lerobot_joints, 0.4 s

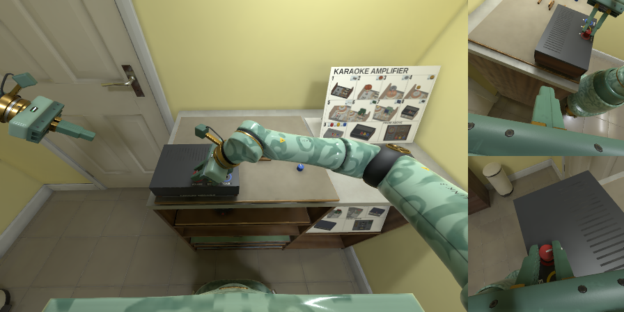R joints 73 20 -81 109 -133 63 -11, 417 106 963, 11 68 -72, 99 -16 0, 21. L joints 70 74 -56 79 -87 103 -108, 487 404 1051, 13 -70 -71, -98 -18 0, 0. Torso joints 327. Base. Head -1 50. Camera 148 -1 1359, 64 -1 -76, -1 -100 0
{"right_j1.pos": 73.1, "right_j2.pos": 19.8, "right_j3.pos": -80.8, "right_j4.pos": 108.7, "right_j5.pos": -132.6, "right_j6.pos": 63.3, "right_j7.pos": -11.2, "right_grip.pos": 19, "left_j1.pos": 70.2, "left_j2.pos": 73.7, "left_j3.pos": -55.8, "left_j4.pos": 79.3, "left_j5.pos": -87.2, "left_j6.pos": 103.0, "left_j7.pos": -108.2, "left_grip.pos": 0, "t1.pos": 327.2, "forward.pos": 0.0, "left.pos": 0.0, "turn_left.pos": 0.0, "pan.pos": -0.6, "tilt.pos": 49.8}

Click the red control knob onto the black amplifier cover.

{"right_j1.pos": 72.2, "right_j2.pos": 19.8, "right_j3.pos": -81.2, "right_j4.pos": 108.4, "right_j5.pos": -133.5, "right_j6.pos": 62.6, "right_j7.pos": -10.9, "right_grip.pos": 0, "left_j1.pos": 70.2, "left_j2.pos": 73.6, "left_j3.pos": -55.8, "left_j4.pos": 79.1, "left_j5.pos": -87.2, "left_j6.pos": 103.1, "left_j7.pos": -108.3, "left_grip.pos": 0, "t1.pos": 327.2, "forward.pos": 0.0, "left.pos": 0.0, "turn_left.pos": 0.0, "pan.pos": -0.8, "tilt.pos": 49.8}
